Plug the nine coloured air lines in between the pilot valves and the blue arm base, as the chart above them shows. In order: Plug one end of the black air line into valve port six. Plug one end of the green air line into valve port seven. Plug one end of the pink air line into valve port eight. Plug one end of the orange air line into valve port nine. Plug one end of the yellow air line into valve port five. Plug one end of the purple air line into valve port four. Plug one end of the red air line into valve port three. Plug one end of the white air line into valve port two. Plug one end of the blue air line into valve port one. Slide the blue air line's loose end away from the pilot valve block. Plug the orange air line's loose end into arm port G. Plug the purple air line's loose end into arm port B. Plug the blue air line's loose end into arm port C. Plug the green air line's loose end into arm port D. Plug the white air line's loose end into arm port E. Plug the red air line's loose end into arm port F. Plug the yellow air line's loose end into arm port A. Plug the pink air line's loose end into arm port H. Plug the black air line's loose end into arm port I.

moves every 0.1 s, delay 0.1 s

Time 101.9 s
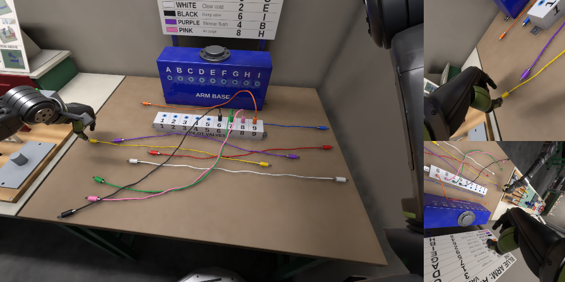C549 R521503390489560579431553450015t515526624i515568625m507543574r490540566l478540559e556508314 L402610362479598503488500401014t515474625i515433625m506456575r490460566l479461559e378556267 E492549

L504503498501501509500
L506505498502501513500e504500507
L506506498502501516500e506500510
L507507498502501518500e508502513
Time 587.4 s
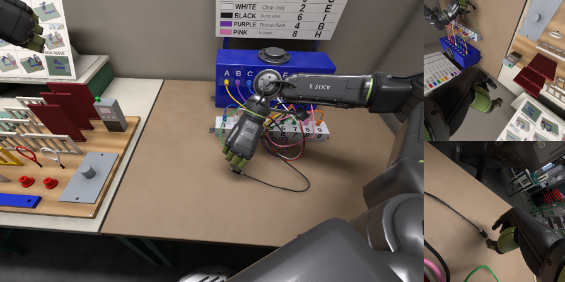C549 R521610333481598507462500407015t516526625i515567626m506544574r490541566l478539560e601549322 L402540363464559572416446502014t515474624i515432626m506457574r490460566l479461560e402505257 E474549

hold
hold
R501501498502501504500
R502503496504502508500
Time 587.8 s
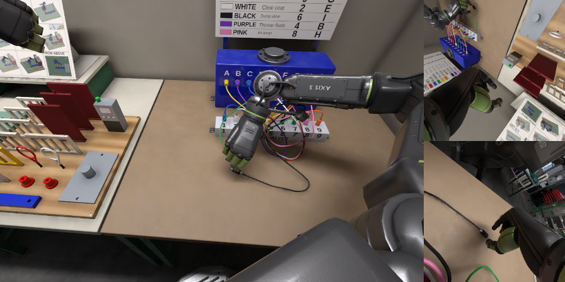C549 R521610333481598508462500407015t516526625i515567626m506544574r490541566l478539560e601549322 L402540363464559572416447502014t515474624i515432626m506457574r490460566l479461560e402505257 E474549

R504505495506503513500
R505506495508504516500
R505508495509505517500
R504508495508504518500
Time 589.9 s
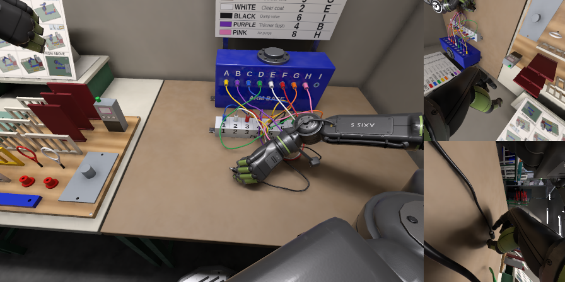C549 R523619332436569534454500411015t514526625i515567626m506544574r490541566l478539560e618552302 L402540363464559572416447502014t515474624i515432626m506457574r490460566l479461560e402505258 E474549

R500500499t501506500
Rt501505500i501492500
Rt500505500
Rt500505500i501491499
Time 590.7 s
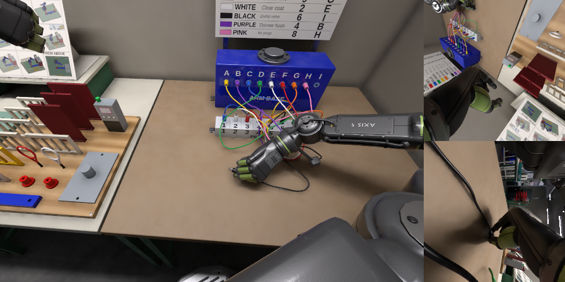C549 R522619332436569533454500411002t515535625i515560628m506544574r490541566l478539560e618552302 L402540363464559572416447502014t515474624i515432626m506457574r490460566l479461560e402505258 E474549

Rt504530486i506470484l501501497
R500501500t504528488m500500497r500500497
Rt504528487i506469485m500500497r500500497l500500498
Rt504528488m500500497l500500498
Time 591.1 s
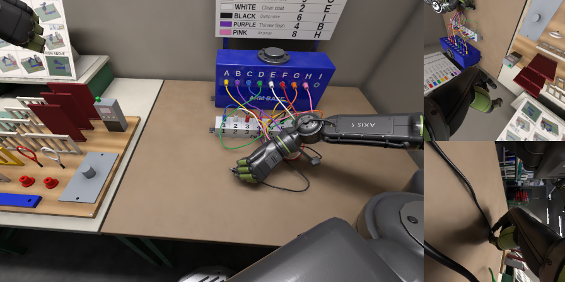C549 R522619332436569533454500411000t515537624i516559626m506544571r490541563l479540557e618552302 L402540363464559572416447502014t515474624i515432626m506457574r490460566l479461560e402505258 E474549

Rm500500497r500500497l500500498
R500500500
R500496500m500500497r500501497l500501498
R500490500
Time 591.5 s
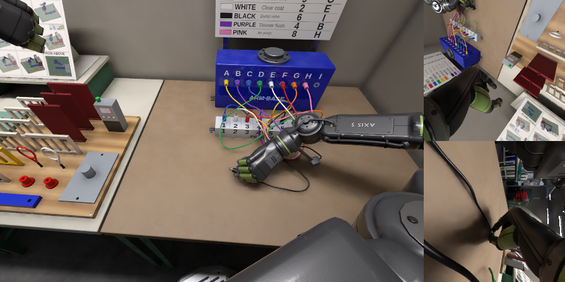C549 R522619332436569533454500411000t515537624i516559626m506544567r490541560l479540554e618552302 L402540363464559572416447502014t515474624i515432626m506457574r490460566l479461560e402505258 E474549

R501480499500501500500t504524490i505472487m500500497r500501497l500501498
R504471497499502501500t502516494i503480492m500500497l500501498
R510463495499505502500t502513496i502483494r500501498
R518460493498509503500m500501498l500501499
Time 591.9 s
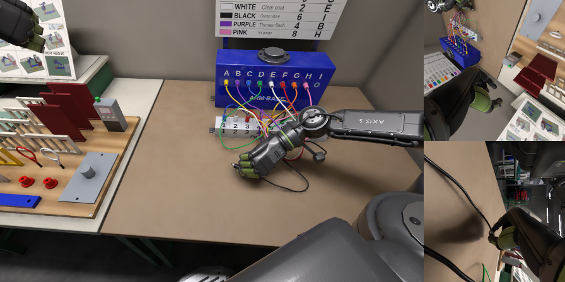C549 R523612332437569534452500412000t515537624i516559626m506545564r490542557l478541552e620550298 L402540363464559572416447502014t515474624i515432626m506457574r490460566l479461560e402505257 E474549

R525458491497512505500t503515495i503482494r499501499e518497450
R528457490497514507500t503519493i504480492e516500443
R532460493497515507500t503522492i504478491e511502442
R536465497496516507500t503525490i504475489m500500501e506502447
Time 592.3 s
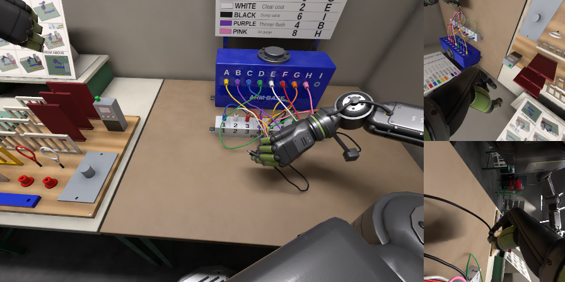C549 R533594329438566542439493421001t515535625i516558626m506545562r490543556l478542551e627548278 L402540363464559572416447502014t515474624i515432626m506457574r490460566l479461560e402505258 E474549

R541475503496516507500t504527488i503473487e502503451
R545482508496517507500t506529487i503470485e499503458
R547485511496517507500e497504466
R548486512496517507500e496505473
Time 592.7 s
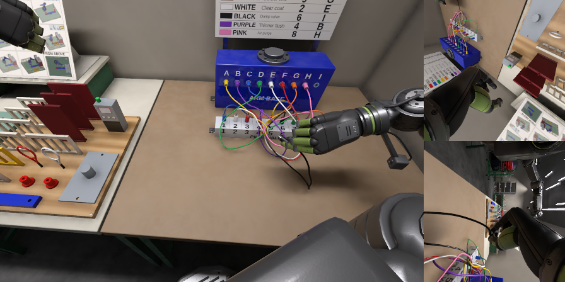C549 R551583330443563553423481439001t514536624i516558626m506545563r489543556l478542551e628550256 L402540363464559572416447502014t515474624i515432626m506457574r490460566l479461560e401505258 E474549

R548486512496517507500i506471486e496504478
R547487513496517507500
R544490518496517507500
R539493524496517506500
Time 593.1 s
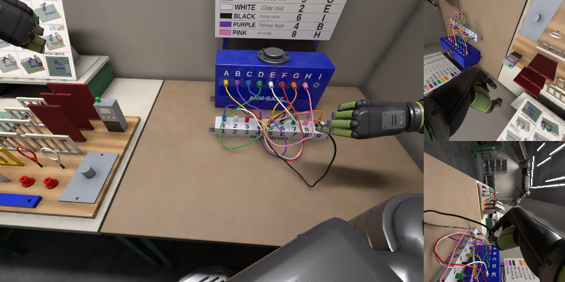C549 R572577336450561562413469461001t515536624i516558626m506545563r489543556l478542551e627551246 L402541363464559572416446502014t515474624i515432626m506457574r490460566l479461560e401505258 E474549

R531498534496516506500
R524502542497515506500e504505523
R519505547497515506500e504507529
R517506549497515505500e503505530
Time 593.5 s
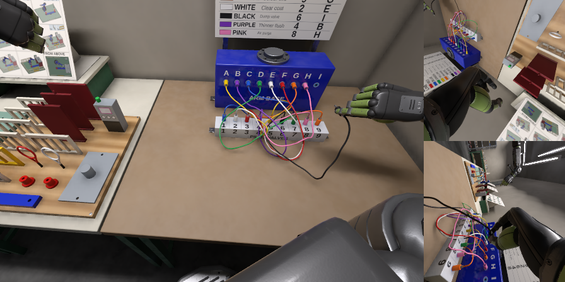C549 R587576351460560569411458484001t515536624i516558626m506545563r489543556l478542551e628551251 L402540363464559572416446502014t515474624i515432626m506457574r490460566l479461560e401505258 E474549

R513507550498513504500e501504535
R508509550499510503500e500504539 Le500496500
R503512549499507502500
R499517546499504501500
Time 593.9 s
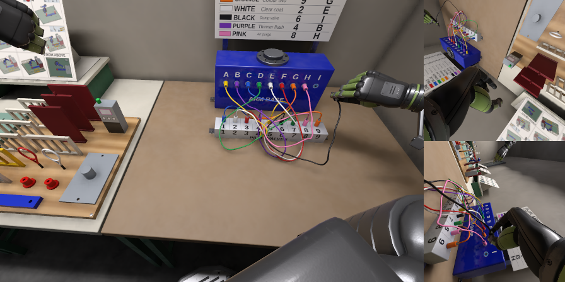C549 R594580372468560573413451502001t515536624i516558626m506545563r489543556l478542551e628554266 L402541363464559572416446502014t515474624i515432626m506457574r490460566l479461560e401505258 E474549

R498515538
R498516527501502500500
R499513515
R499508506t504526489i505474488
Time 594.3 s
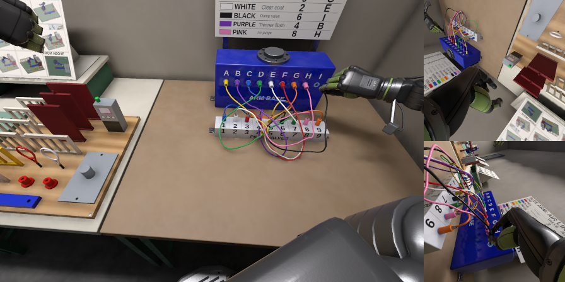C549 R594587389470560574414450506001t515536624i516558626m506545563r489543556l478542551e626554282 L402540363464559572416446502014t515474624i515432626m506457574r490460566l479461560e401505257 E474549

R499503501t503518493i503482493m500500499r500501500
R499500499t503515495i502486495
hold
hold
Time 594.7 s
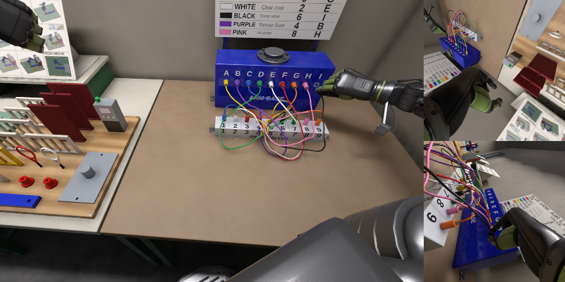C549 R594589391471560574414450506001t516536624i516558626m507546562r490543556l478542551e625554284 L401540363464559572416446502014t515474624i515432626m506457574r490460566l479461560e401505257 E474549

Ri503485495
hold
hold
R499498498
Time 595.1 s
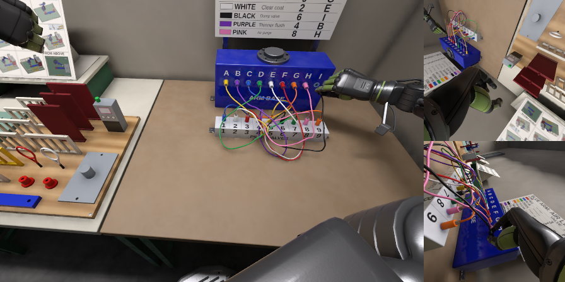C549 R594589391471560574414450506002t517536624i516559627m507546562r490543556l478542551e625554284 L401540363464559572416447502014t515474624i515432626m506457574r490460566l479461560e401505258 E474549

hold
hold
hold
R501498502501499500500
R502497506501498500500
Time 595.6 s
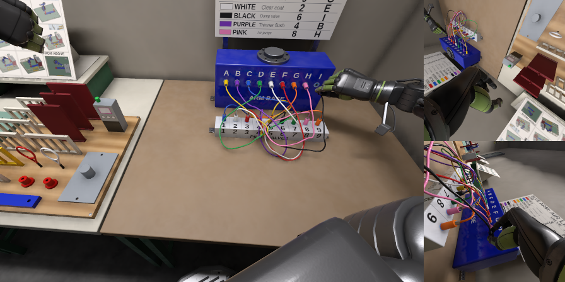C549 R594589391471560574414450506001t517536624i517559627m507545562r490543556l478542551e625554284 L402540363464559572416447502014t515474624i515432626m506457574r490460566l479461560e401505258 E474549

R501497507501498499500
R500498506
R500499504
R500498503
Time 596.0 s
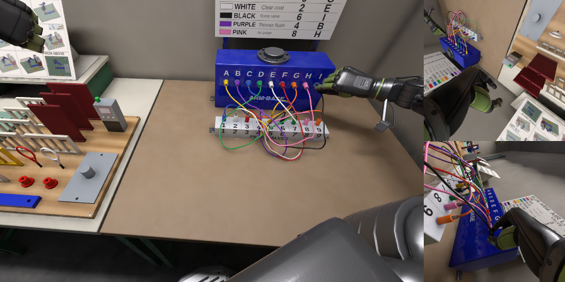C549 R595589394469559574413451504001t517536624i517559627m507545562r490543556l478542551e624553288 L401540363464559572416447502014t515474624i515432626m506457574r490460566l479461560e401505257 E474549

R500498503
R500498503
hold
Rt501516494i502483494
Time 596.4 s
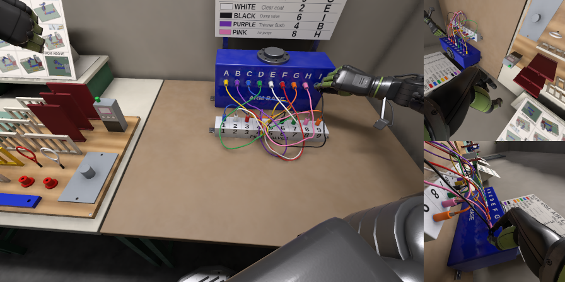C549 R595589396469559574413451503001t517536624i517559627m507545562r490543556l478542551e623553290 L402540363464559572416446502014t515474624i515432626m506457574r490460566l479461560e401505258 E474549

Rt501519493i502480492m500500501
Rt502522492i503477491
Rt502526489i505473488
R500499502t503528488i506471487
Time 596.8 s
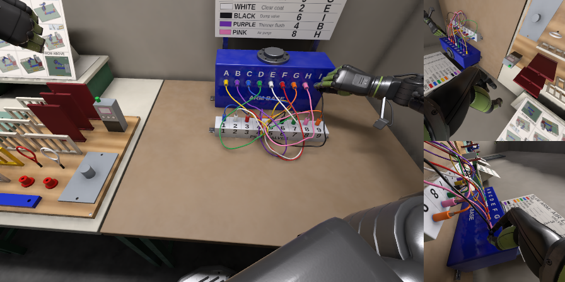C549 R595589396469559574413451503001t517536624i516558626m507545563r490543556l478542551e623553291 L402540363464559572416447502014t515474624i515432626m506457574r490460566l479461560e401505258 E474549

R500500504t502529487i506470486
R501500506
R501499506
R501499505
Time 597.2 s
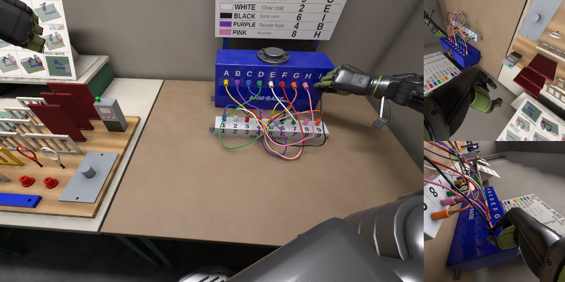C549 R595589397469559574413451503000t518537624i516559626m507545563r490543556l478542551e622552293 L402540363464559572416447502014t515474624i515432626m506457574r490460566l479461560e402505258 E474549

hold
hold
hold
R501500505t500527487i506469485
hold
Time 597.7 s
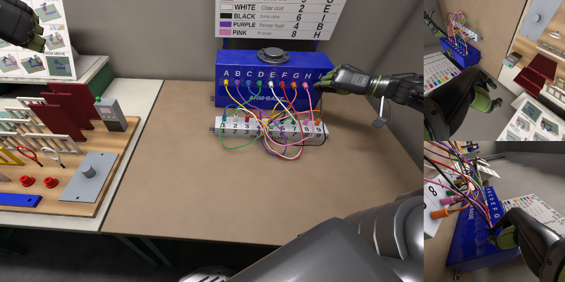C549 R595589398469559574413451503000t518537624i516559626m507545563r490543556l478542551e622552294 L402540363464559572416446502014t515474624i515432626m506457574r490460566l479461560e402505259 E474549

R501500506
R501500507
hold
R501500507
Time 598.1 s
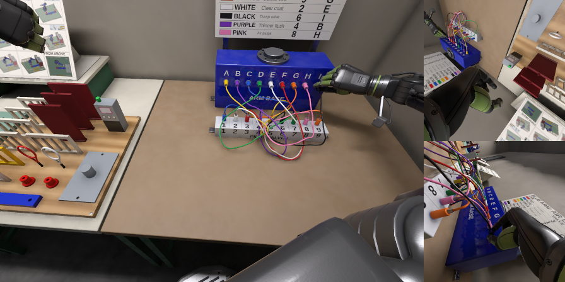C549 R595589399468559574413450503000t518537624i516559626m507545563r490543556l478542551e622552295 L402540363464559572416446502014t515474624i515432626m506457574r490460566l479461560e402505259 E474549

hold
Rt498527488
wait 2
R502500506
hold
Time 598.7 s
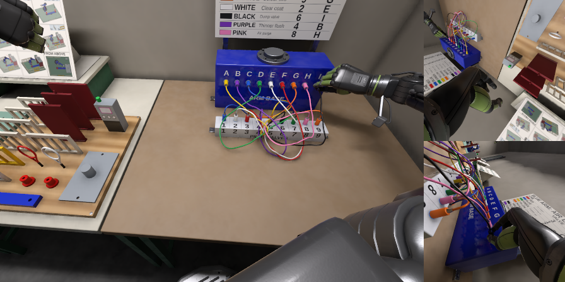C549 R595589399468559574413451503000t518537624i516559627m507545563r490543556l478542551e622552295 L402540363464559572416446502014t515474624i515432626m506457574r490460566l479461560e402505259 E474549

R502501506
R502501507
hold
R501501507t497527488i506468484
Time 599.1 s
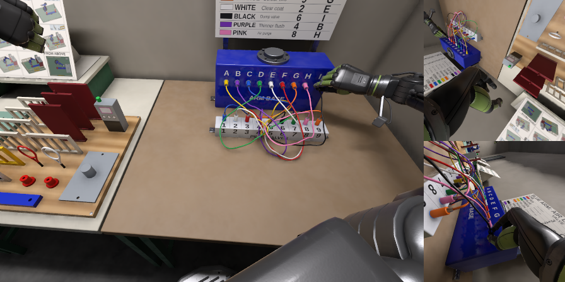C549 R595589399468559574413450503000t518537624i516559627m507545563r490543556l478542551e622552295 L402540363464559572416447502014t515474624i515432626m506457574r490460566l479461560e402505259 E474549

hold
hold
hold
R501499505
R501499506
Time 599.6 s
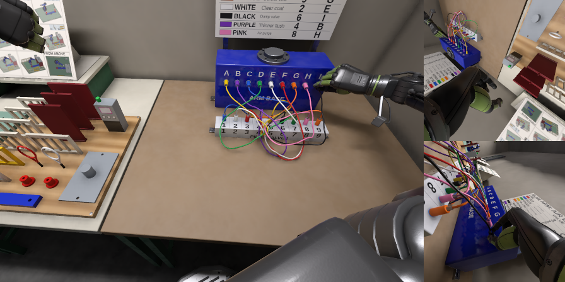C549 R595589399469559574413450503000t517537624i516559626m507546563r490543556l478542551e621552296 L402540363464559572416447502014t515474624i515432626m506457574r490460566l479461560e402505259 E474549

hold
R500499505
R500499501
R500499498
R500499498
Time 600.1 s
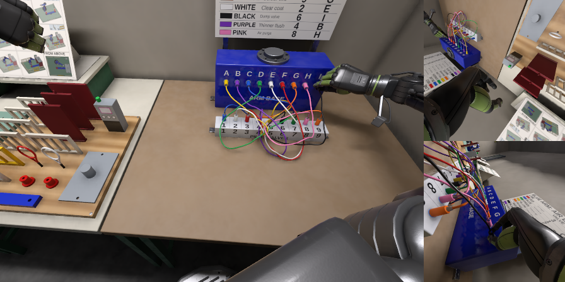C549 R595589399469559574413451503000t516537624i516558626m507546563r490543556l478542551e622552295 L402540363464559572416446502014t515474624i515432626m506457574r490460566l479461560e402505258 E474549

hold
hold
R500498500
R500498502t499521492i504476490
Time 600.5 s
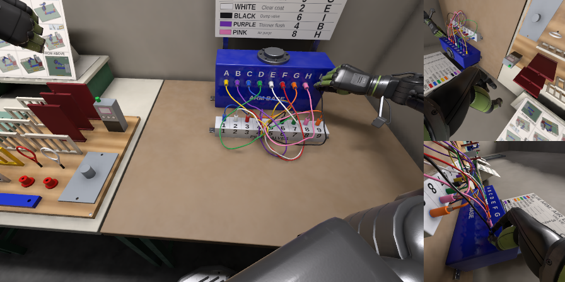C549 R595590398469559574413451503000t515537624i516558626m507545563r490543556l478542551e622552294 L402540363464559572416447502014t515474624i515432626m506457574r490460566l479461560e402505258 E474549

Rt499507498i501491498
Rt500499500i499501500
R500499501t499497500i498503500
Rt500495500i499504499
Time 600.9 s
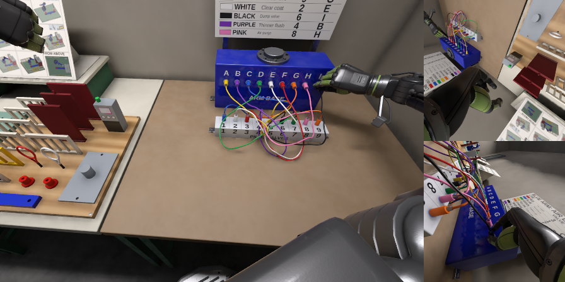C549 R595589399469559574413451503003t516535624i516560627m507546563r490543556l478542551e622552294 L402540363464559572416447502014t515474624i515432626m506457574r490460566l479461560e401505258 E474549

Rt499489500i499509498m500499505r500498504l501498503
Rt499492500m500500505r500499503l501497504
Rt500496500i500505499m500499505r500498507l500499503
Ri500500501r500499504l501498503
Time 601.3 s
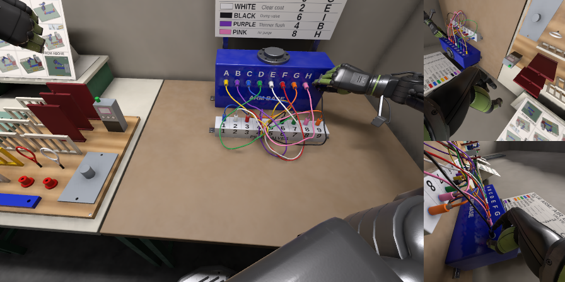C549 R595590399469559574413451504016t515526624i515569625m507545567r490542559l478540554e621552294 L402540363464559572416446502014t515474624i515432626m506457574r490460566l479461560e401505257 E474549

R501495495i500498500m500498505r500500504l501498503
R502492491i500498500r500500502
R504486485r500500502l500500502
R506481479m500500502r500500502
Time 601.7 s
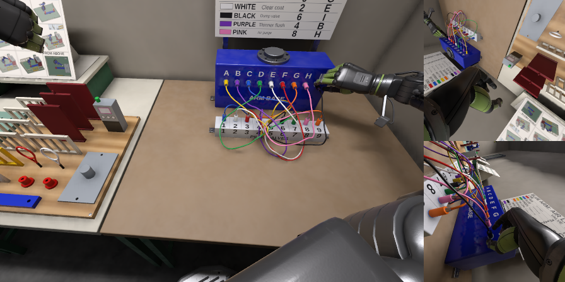C549 R596588397470559574413451504014t515526624i515568625m507543572r490541564l479538557e622552292 L401540363464559572416447502014t515474624i515432626m506457574r490460566l479461560e401505257 E474549

R509478472r500500502e509506471
R511478467m499501501l500501501e509506468
R513477463500500501500r500499501e507506463
R514477460e506501463
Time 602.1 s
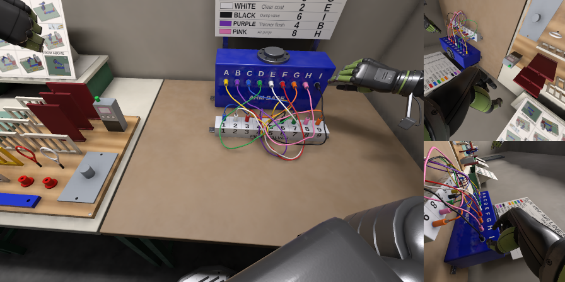C549 R600579385470559574413451504014t515526624i515568625m506543574r490541566l478539559e626554280 L401540363464559572416447502014t515474624i515432626m506457574r490460566l479461560e401504258 E474549

R515476458l501500501e504499462
R515479457
R514478459
R513480462
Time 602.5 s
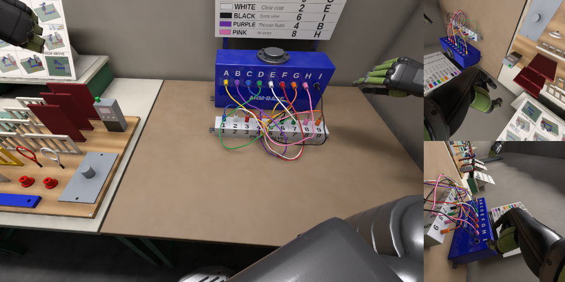C549 R607570367470559575413451504014t515526624i515568625m506544574r490540566l479539560e628554263 L401540363464559572416447502014t515474624i515432626m506457574r490460566l479461560e401505258 E474549

R510485472
R506490482
R502495492
R500497497
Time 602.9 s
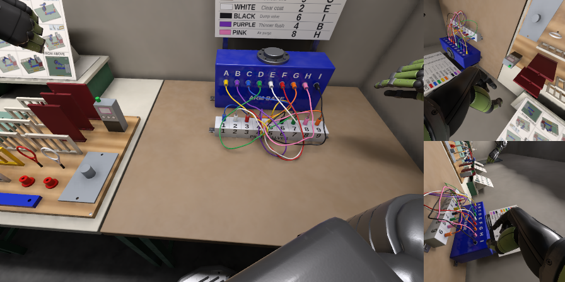C549 R611565357469559575413450504014t515526624i515568625m506544574r490540566l479539560e628553253 L402540363464559572416446502014t515474624i515432626m506457574r490460566l479461560e401505258 E474549

hold
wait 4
R499500500
hold
hold
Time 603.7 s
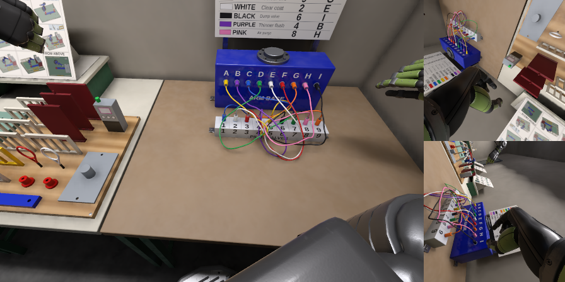C549 R611565357469559574413450503014t515526624i515568625m506544574r490540566l479539560e628553252 L402540363464559572416446502014t515474624i515432626m506457574r490460566l479461560e401505258 E474549

hold
hold
hold
hold
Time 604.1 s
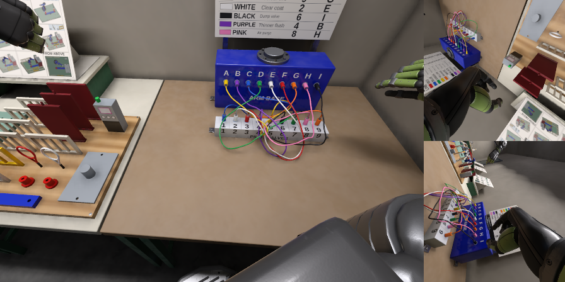C549 R611565357469559574413450503014t515526624i515568625m506544574r490540566l479539560e628553252 L402540363464559572416446502014t515474624i515432626m506457574r490460566l479461560e401505258 E474549

hold
hold
hold
hold
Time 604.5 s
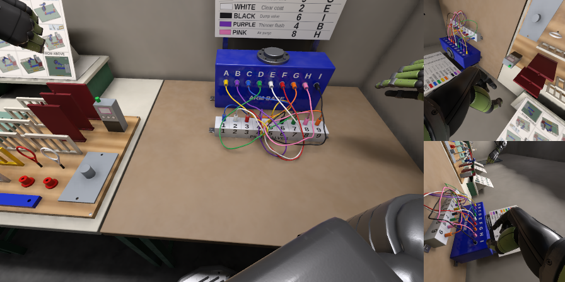C549 R611565357469559574413450503014t515526624i515568625m506544574r490540566l479539560e628553252 L401540363464559572416446502014t515474624i515432626m506457574r490460566l479461560e401505258 E474549

done
